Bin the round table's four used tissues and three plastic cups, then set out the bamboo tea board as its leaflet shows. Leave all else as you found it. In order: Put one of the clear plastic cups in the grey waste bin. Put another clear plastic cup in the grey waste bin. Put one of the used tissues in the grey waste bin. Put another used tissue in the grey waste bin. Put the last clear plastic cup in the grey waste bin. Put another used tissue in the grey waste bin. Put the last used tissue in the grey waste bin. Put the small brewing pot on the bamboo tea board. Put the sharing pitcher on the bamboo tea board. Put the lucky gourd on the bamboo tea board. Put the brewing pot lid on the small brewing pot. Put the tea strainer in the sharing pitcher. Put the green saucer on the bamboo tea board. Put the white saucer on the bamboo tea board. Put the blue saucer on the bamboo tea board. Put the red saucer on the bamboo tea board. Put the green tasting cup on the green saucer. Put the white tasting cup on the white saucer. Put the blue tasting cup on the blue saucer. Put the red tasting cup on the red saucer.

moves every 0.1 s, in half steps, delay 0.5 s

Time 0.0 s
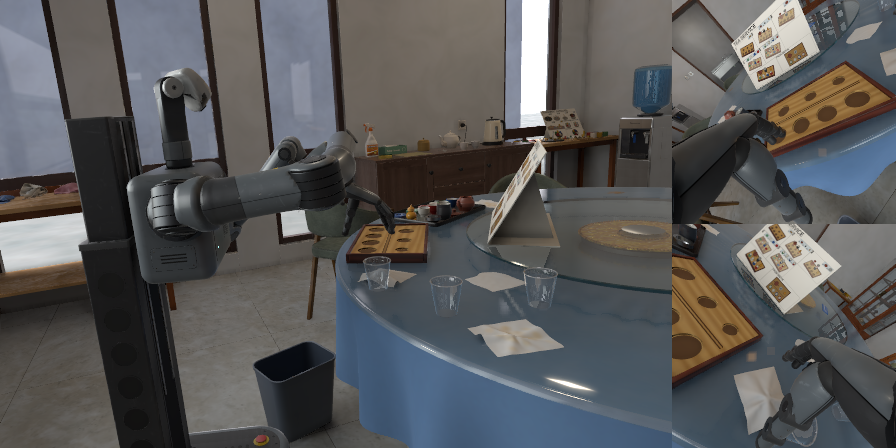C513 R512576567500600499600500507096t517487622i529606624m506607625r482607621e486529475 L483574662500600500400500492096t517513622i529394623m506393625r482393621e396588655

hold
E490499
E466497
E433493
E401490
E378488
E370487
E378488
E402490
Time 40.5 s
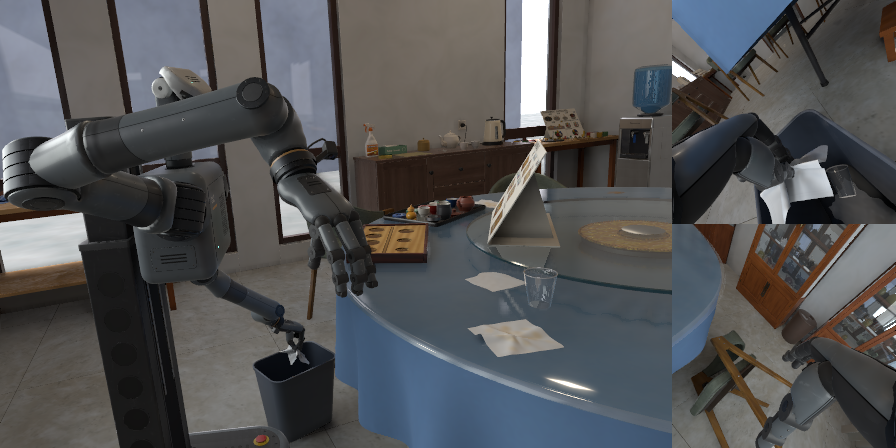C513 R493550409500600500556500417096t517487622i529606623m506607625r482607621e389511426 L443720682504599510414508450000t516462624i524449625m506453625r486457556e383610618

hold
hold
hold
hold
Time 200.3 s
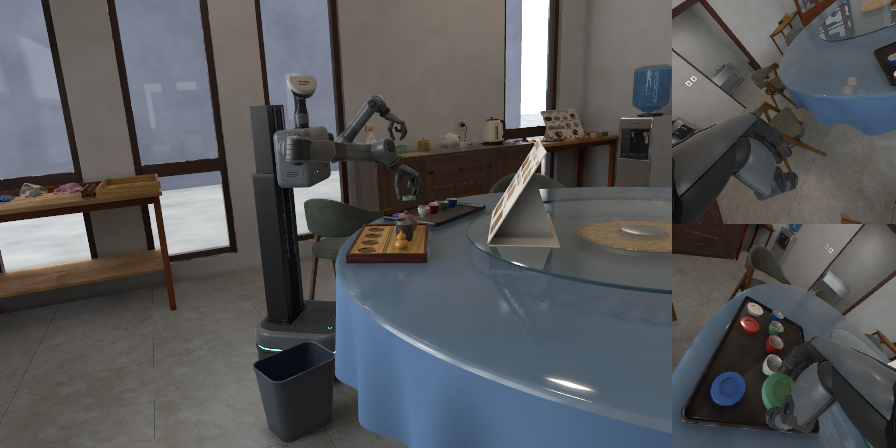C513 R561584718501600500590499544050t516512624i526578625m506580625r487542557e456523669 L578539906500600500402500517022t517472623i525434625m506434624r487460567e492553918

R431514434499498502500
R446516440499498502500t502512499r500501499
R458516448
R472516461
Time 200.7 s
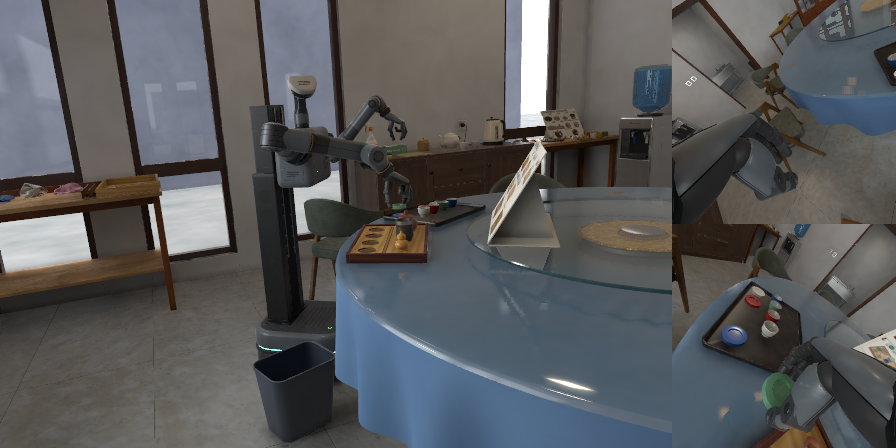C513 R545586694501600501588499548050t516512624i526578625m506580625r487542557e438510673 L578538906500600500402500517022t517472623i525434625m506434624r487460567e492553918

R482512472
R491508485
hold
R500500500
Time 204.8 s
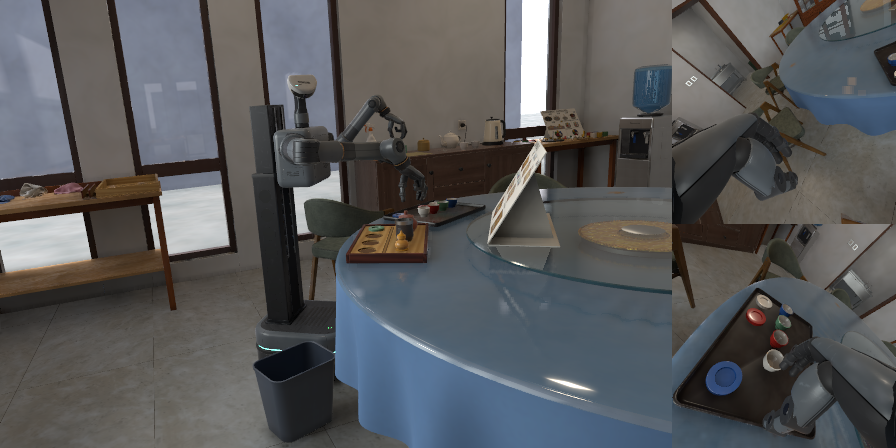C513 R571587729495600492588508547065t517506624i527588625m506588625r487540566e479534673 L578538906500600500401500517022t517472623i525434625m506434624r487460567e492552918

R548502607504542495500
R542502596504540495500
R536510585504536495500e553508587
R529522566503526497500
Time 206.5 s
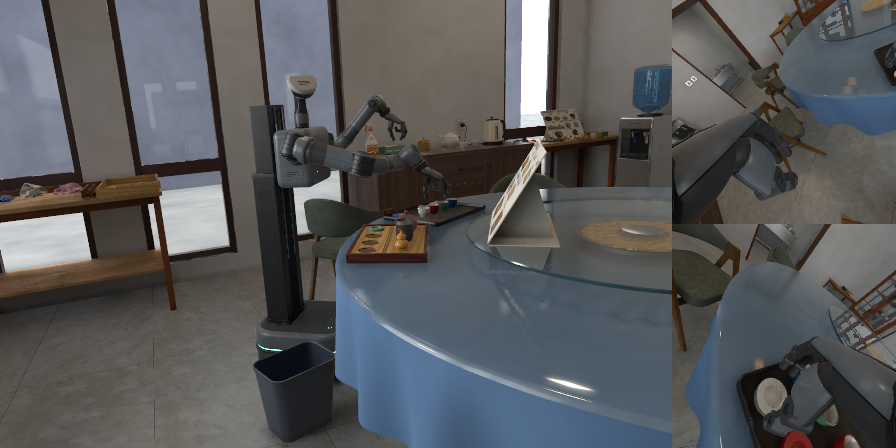C513 R603597786500600500599500484066t517506624i527588625m506588625r487540566e520549719 L578539907500600500402500517022t517472623i525434625m506434624r487460567e492553918

Rt500504500m500495500
Ri500495500m500495500
Rt500504500i500495500m500495500
Rt500499500i500501500m500495500
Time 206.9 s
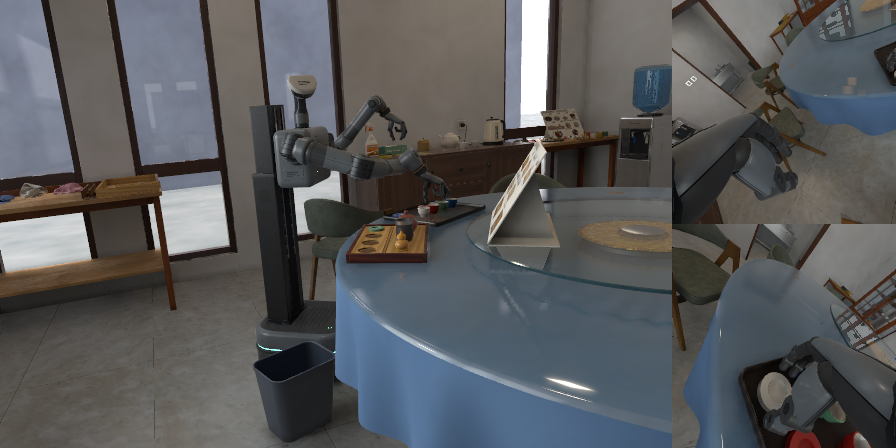C513 R602603785501600500599499484061t517509624i527586625m506586625r487540566e518553718 L579539906500600500402500517022t517472623i525434625m506434624r487460567e492553918

Ri500499500m500499500
R500500500t500505500i500498500m500499500r500500499
Rt501511499i500495500m500497499r500500497
Rt501513499i500494500m500495499
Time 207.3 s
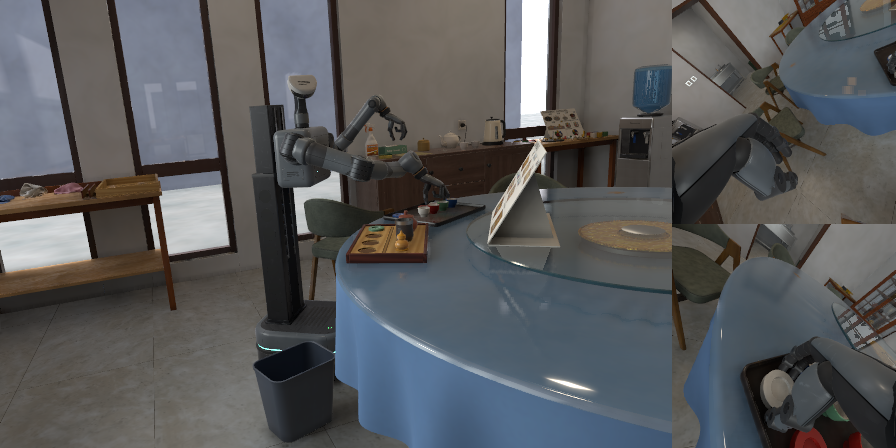C513 R602605785501600500599499484053t517511624i527581625m506581625r487540566e518553718 L578539907500600500402500517022t517472623i525434625m506434624r487460567e492553918

R500496500r500500497
R499478497t501513499i499492499m500493498r500500497
R496460494498502499500r500500497
R485450480500506500500r500500497e498476475
R470450464500512500500m500494499r500500497
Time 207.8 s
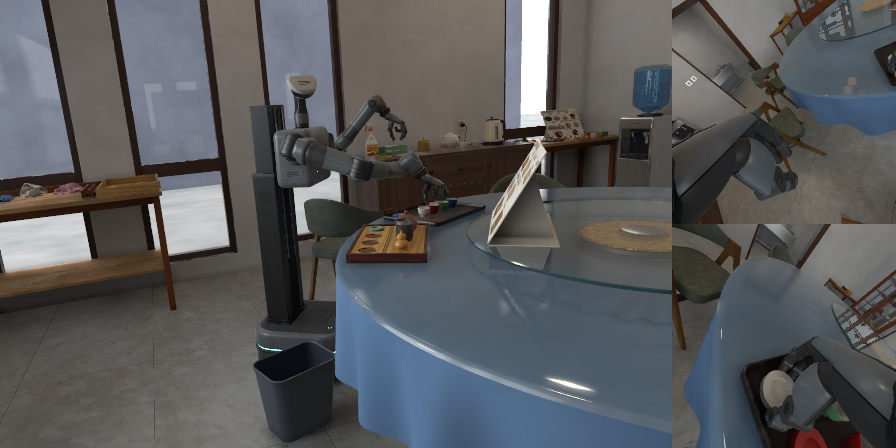C513 R602605785501600500599499484051t517512624i527580625m506579625r487540564e518553718 L578539907500600500402500517022t517472623i525434625m506434624r487460567e492553918

R455456444500520500500
R440466424500526500500
R428474408500532500500r500501499e455500425
R419482397499536502500e447500423
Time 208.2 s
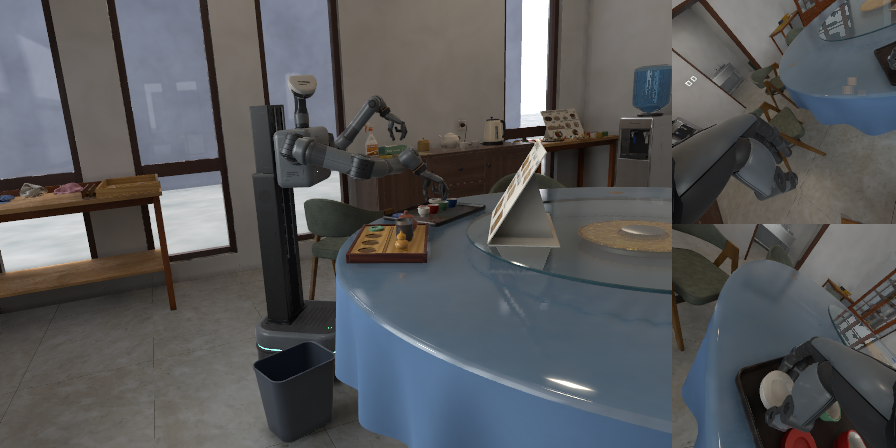C513 R601597783501600500598499482050t517512624i527579625m506578624r487540560e518550715 L579539907500600500401500517022t517472623i525434625m506434624r487460567e492553918

R418484390501540503500e438500424
R422484386501540503500r500501499e432498427
R430482383499540502500e430494436
R436482379499542502500e425488438
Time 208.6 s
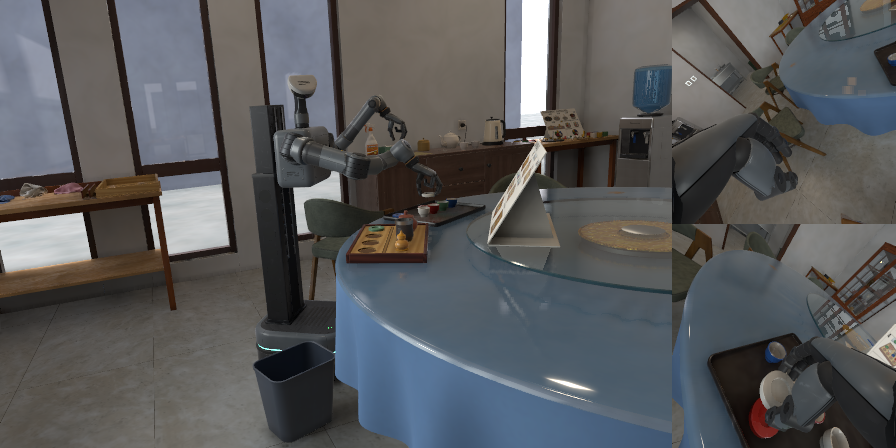C513 R588589768502600500593498464050t517512624i527579625m506578625r487540558e511549702 L579539907500600500402500517022t517472623i525434625m506434624r487460567e492552918

R442480377499542502500e425484446
R445478374499542502500e420474448
R446482372499542502500
R447486375499544502500
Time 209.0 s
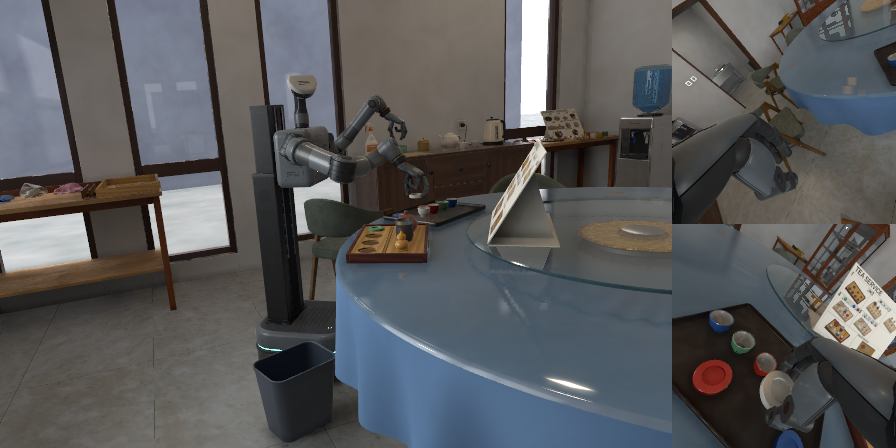C513 R572586743502600501579499438050t517512624i527579625m506578625r487542557e496549686 L579539906500600500402500517022t517472623i525434625m506434624r487460567e492552918

R442490375499546502500
R438496380499546502500
R434504384499548502500e422454482
R430512389499548502500
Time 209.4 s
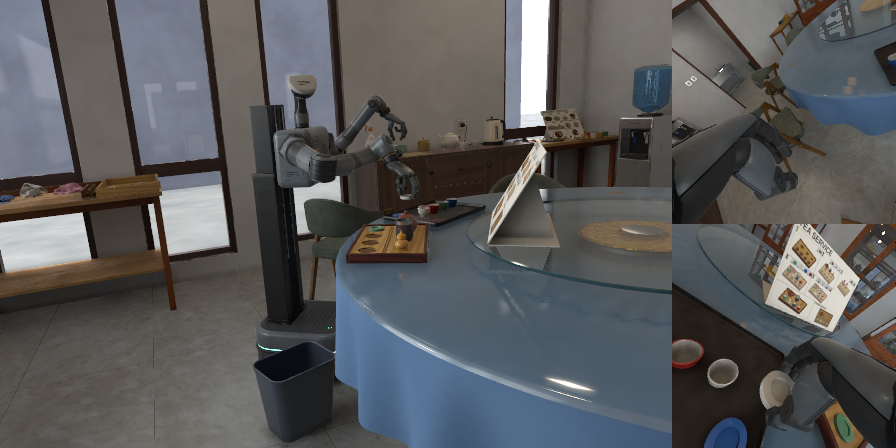C513 R560581716502600500556499417050t517512624i527579625m506578625r487542557e478544674 L578539907500600500402500517022t517472623i525434625m506434624r487460567e492553918

R426516396499548502500
R429520404499546502500
R435522411499544502500
R445524422500538500500
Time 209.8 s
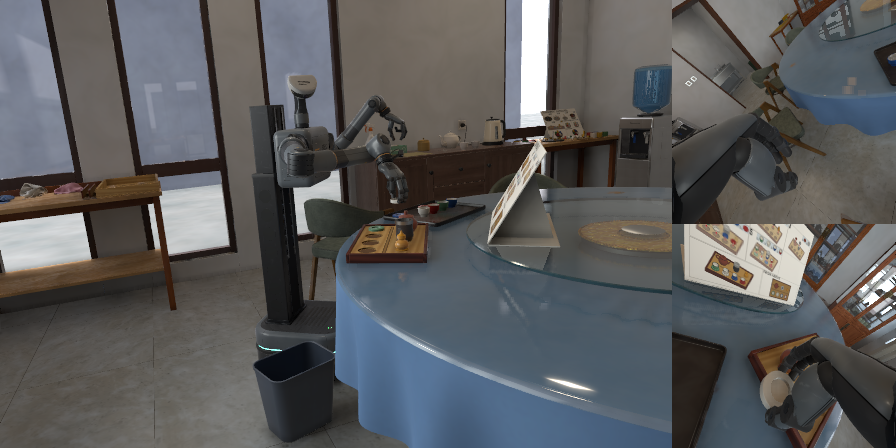C513 R546581690501600500524500403050t517512624i527579625m506578625r487542557e460536669 L578539906500600500402500517022t517472623i525434625m506434624r487460567e492553918

R455524434500532500500
R466522445499526502500
R481522459499518502500
R493520473498510499500
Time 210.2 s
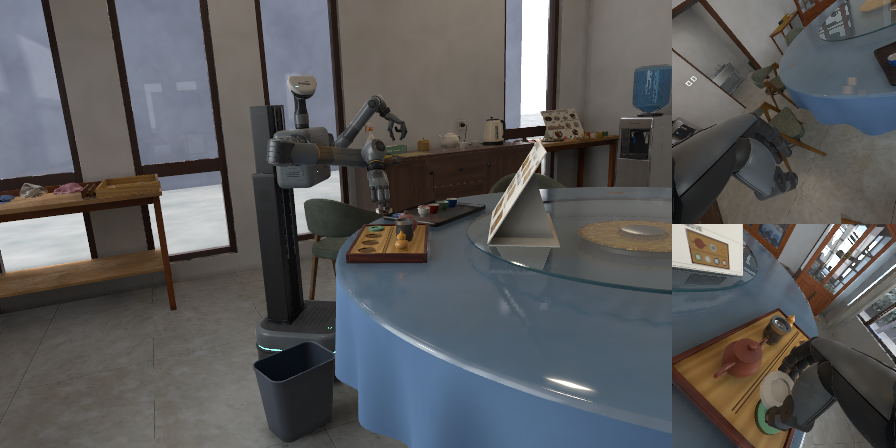C513 R531585669500600500489500401050t517512624i527579625m506578625r487542557e446526669 L578538906500600500402500517022t517472623i525434625m506434624r487460567e492553918

R498512486498504499500
hold
hold
hold
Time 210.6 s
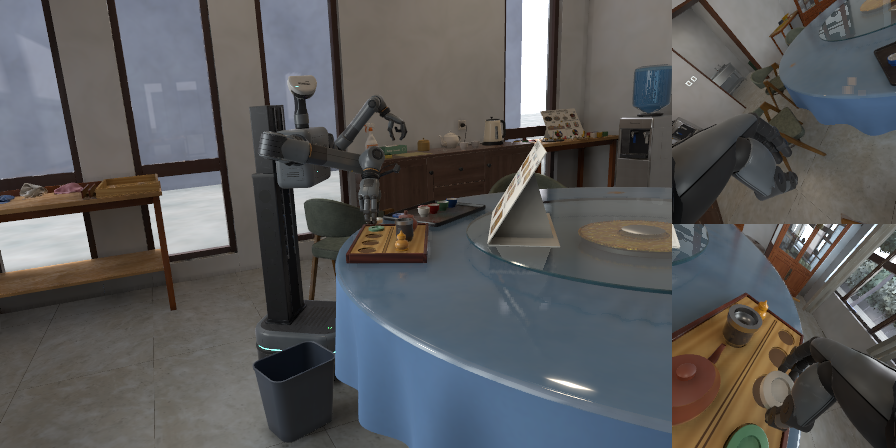C513 R523590656500600501469501405050t517512624i527579625m506578625r487542557e442523670 L578538906500600500402500517022t517472623i525434625m506434624r487460567e492553918

R500514500
R500528500
R500532500
R500526500
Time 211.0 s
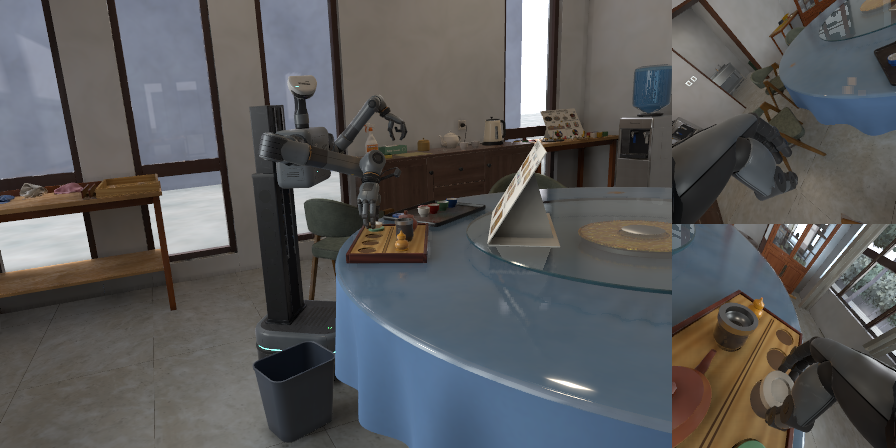C513 R523592655500600500467500406050t517512624i527579625m506578625r487542557e442524670 L578539907500600500402500517022t517472623i525434625m506434624r487460567e492553918

R500520500
R499514502t500510499i500495499m500496499r500501500
Rt500503500i500498500m500499500
Rt500499500i500501500m500501500r500499500
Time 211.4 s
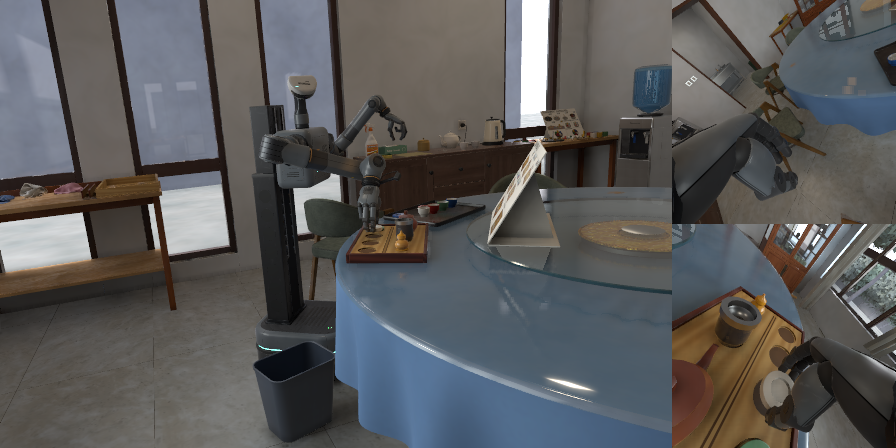C513 R523597655500600500467500405050t517512624i527579625m506578625r487542557e443526669 L578539906500600500402500517022t517472623i525434625m506434624r487460567e492553918

Rt500499500i500501500m500501500r500499500
Rt500498500i500502500m500502500
Rt500498500i500502500m500502500
Rt500497500i500504500m500505500r500500502
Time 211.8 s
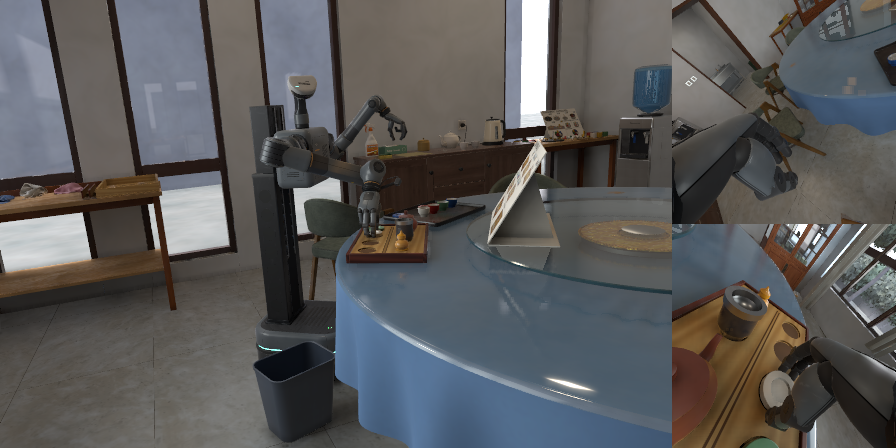C513 R523600655500600500467500406051t516512624i527580625m506579625r486543557e443528669 L578539906500600500402500517022t517472623i525434625m506434624r487460567e492553918

Rt500498500r500499505
Rt500499500r500498506
Rr500499506
R500498500t501500500r500500505
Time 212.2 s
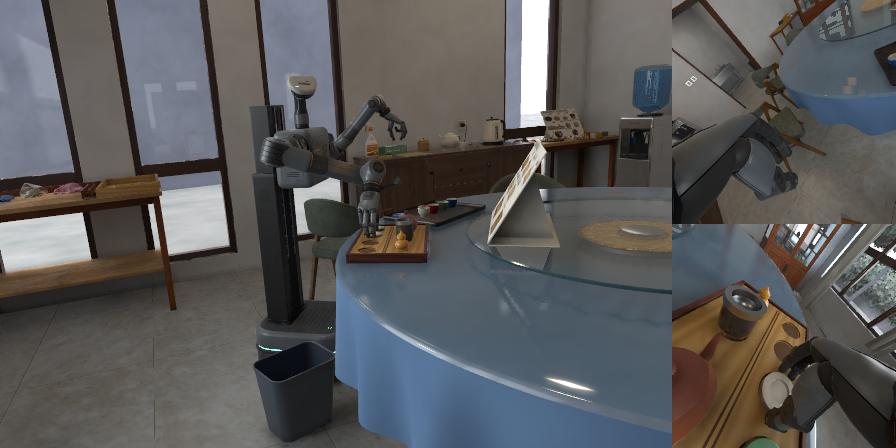C513 R523600655500600500467500406054t516510624i527581625m506580625r487542557e443528669 L578539907500600500402500517022t517472623i525434625m506434624r487460567e492553918

R501486503
R502472510500494500500t500498500i500503500m500504500
R508464526501480503500
R513466539500466504500t500498500
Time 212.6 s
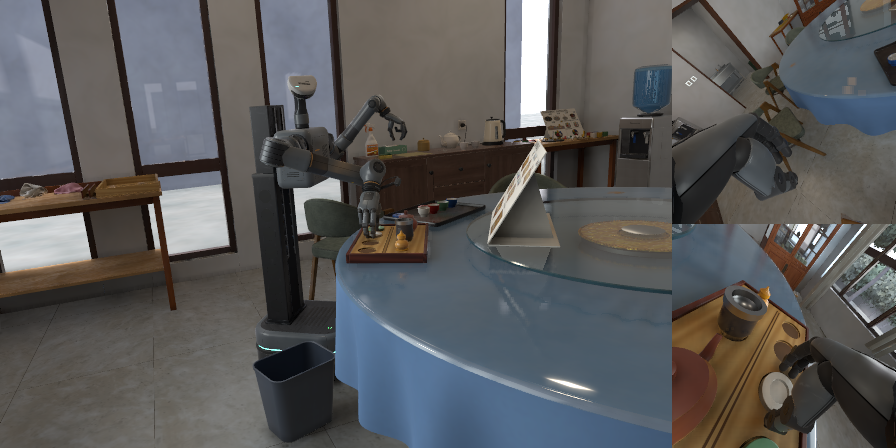C513 R523600655500600500467500406060t516508624i527585625m506585625r487540563e443528669 L578539906500600500402500517022t517472623i525434625m506434624r487460567e492553918

R518472543498458504500
R518480543501454503500
R522484549502454505500
R524488559501454507500
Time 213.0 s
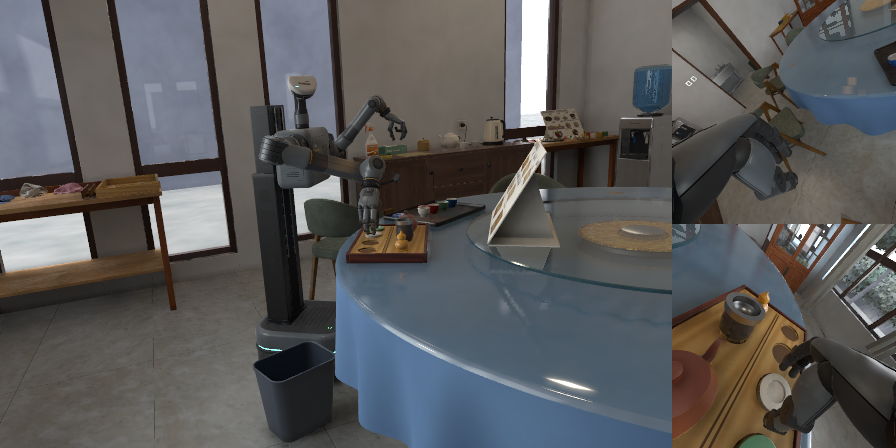C513 R524595657499600500474500404064t517507624i527587625m506587625r487540566e442525670 L578539906500600500402500517022t517472623i525434625m506434624r487460567e492553918

R534492575500454509500e525524494
R541494589501456513500e546552490
R549498606500460515500e576578493
R553502616501462518500e600582502
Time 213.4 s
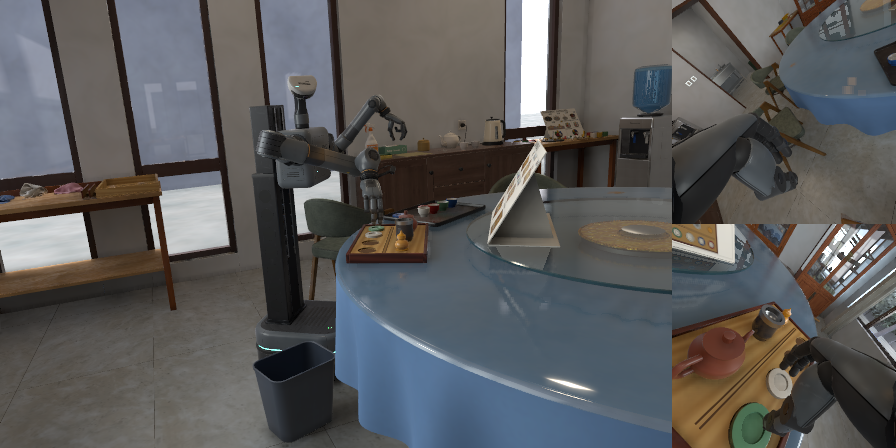C513 R527590666497600499503499400065t517506624i527588625m506588625r487540566e441521670 L578539907500600500402500517022t517472623i525434625m506434624r487460567e492553918

R554504614504460515500
R550508608506456511500
R544508592506456505500
R536510576509456500500
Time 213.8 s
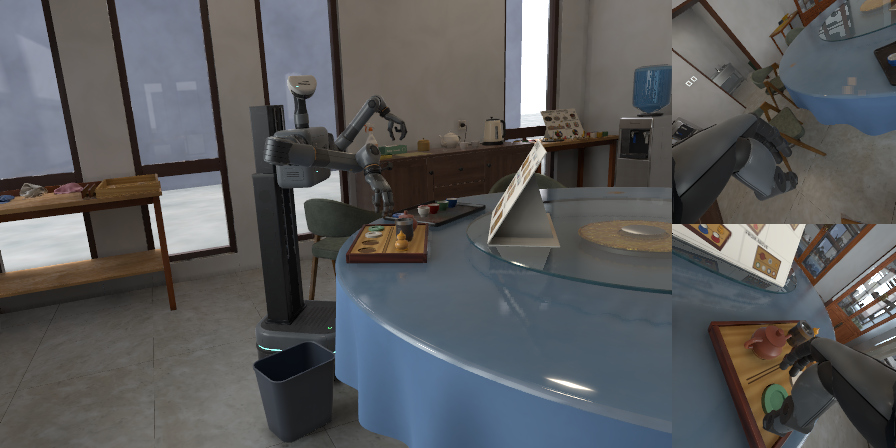C513 R534588683489599497536501407065t517506624i527588625m506588625r487540566e446527669 L578539906500600500402500517022t517472623i525434625m506434624r487460567e492553918

R528510563512454497500
R527510556512454492500
R524510548511456490500
R522510543511456490500e486496496
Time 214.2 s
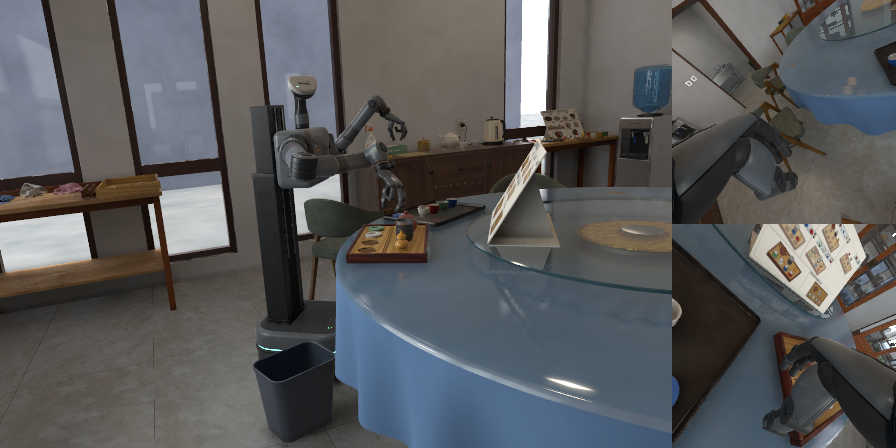C513 R547589710480598494566508426065t517506624i527588625m506588625r487540566e469544672 L579539907500600500401500517022t517472623i525434625m506434624r487460567e492553918

R519512541509456489500
R517514541508456488500
R511516543508456488500
R505516542508458488500
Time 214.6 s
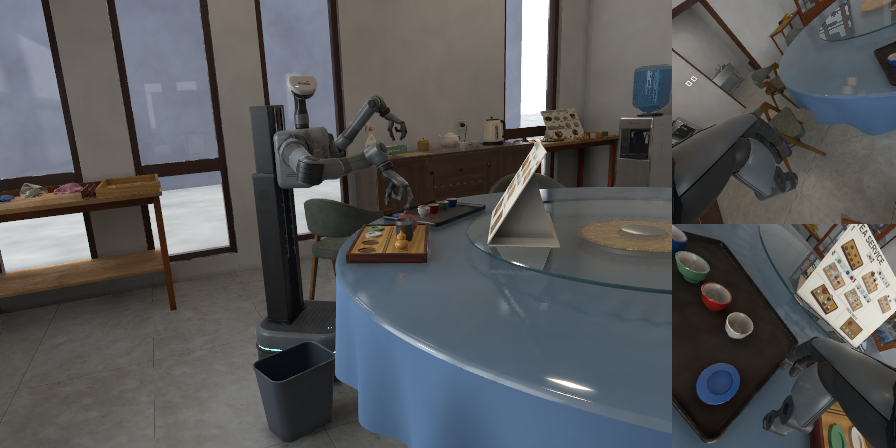C513 R553592723486599496588510454065t517506624i527588625m506588625r487540566e471547673 L578539907500600500402500517022t517472623i525434625m506434624r487460567e492553918

R491516533506470492500
R483514523502482495500
R488508512
hold
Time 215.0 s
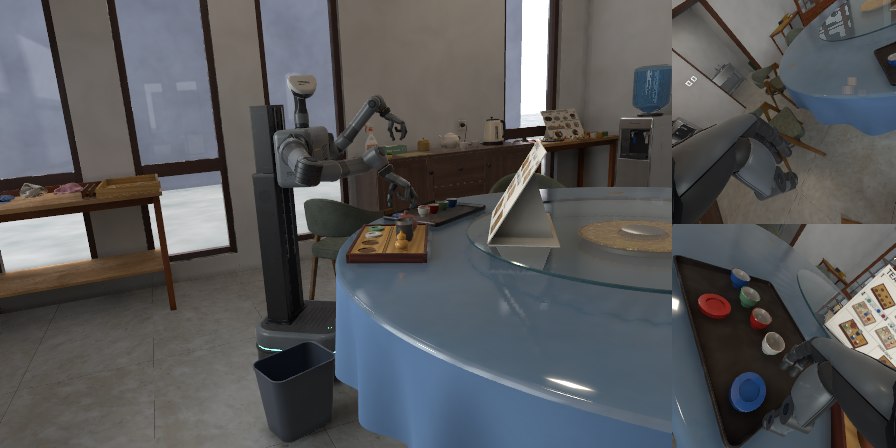C513 R557594733495600498599504486065t517506624i527588625m506588625r487540566e469547673 L578539906500600500402500517022t517472623i525434625m506434624r487460567e492553918

hold
hold
hold
hold
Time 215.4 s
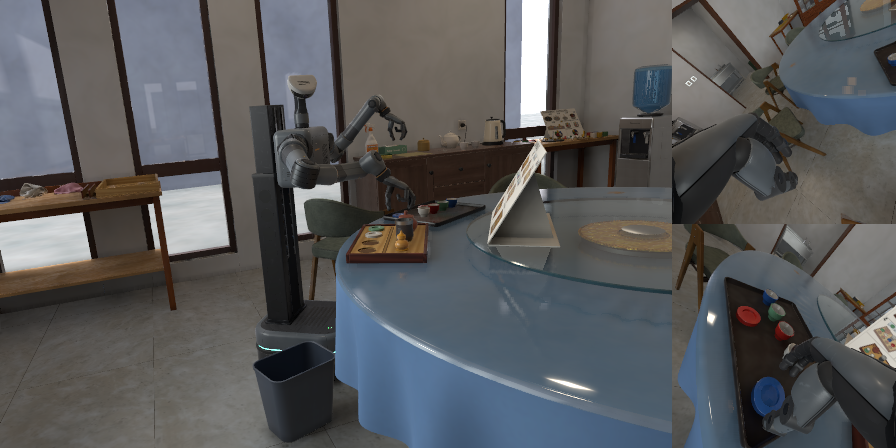C513 R555597738500600500600500502065t517506624i527588625m506588625r487540566e467549672 L578538906500600500402500517022t517472623i525434625m506434624r487460567e492553918

R499518502
R499536502501500498500
R498536499
R498526499t500502500i500497500m500497500
R499514502t500504500i500495500m500495500
Rm500495500
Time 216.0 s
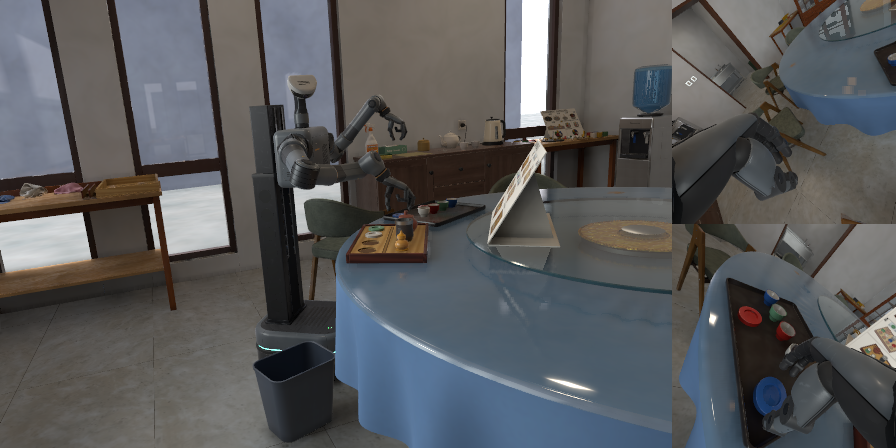C513 R556597738500600500600500502065t517506624i527588625m506588625r487540566e467550672 L578539907500600500402500517022t517472623i525434625m506434624r487460567e492553918

R500500500t500504500i500495500m500495500
Rt500504500i500495500m500495500
Ri500495500m500495500
Rt500499500i500495500m500495500
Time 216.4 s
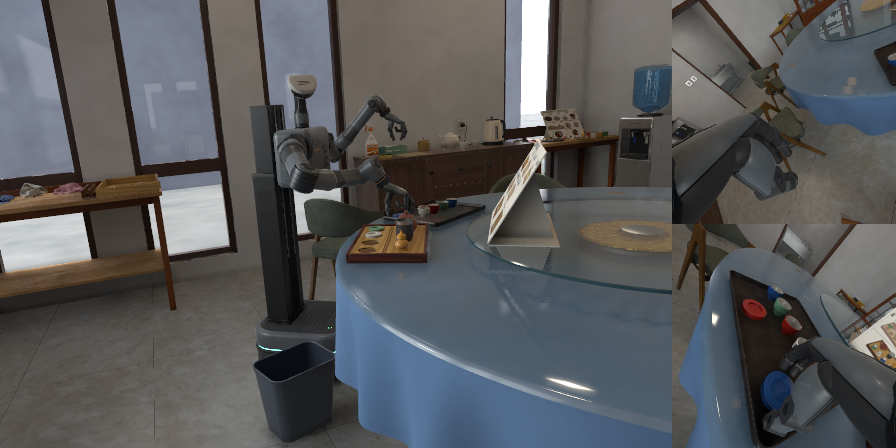C513 R555604739501600500600499502063t517507624i527586625m506587625r487540566e466553673 L578538906500600500402500517022t517472623i525434625m506434624r487460567e492553918

Rt500503500i500499500m500499500
Rt500509499i500498499m500498499r500500498
Rt501514499i500497500m500497499r500500497
R500496500i500496500m500495499
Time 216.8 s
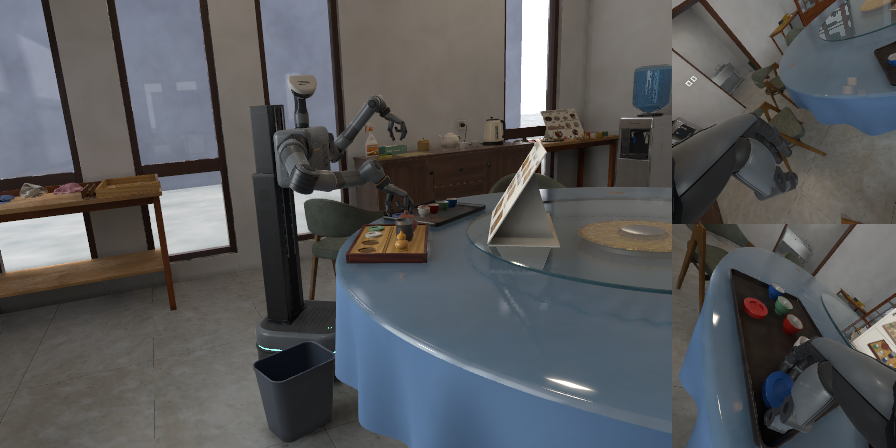C513 R555604739501600500600499502053t517511624i527580625m506581625r487540566e465553673 L578539907500600500402500517022t517472623i525434625m506434624r487460567e492553918

R498476499t501512499i499493500m500493499r500500497
R498452495500502500500t501512499i499492499m500492499r500500497
R492438483500510500500
R486434472500520500500t501512499r500500497e486456487
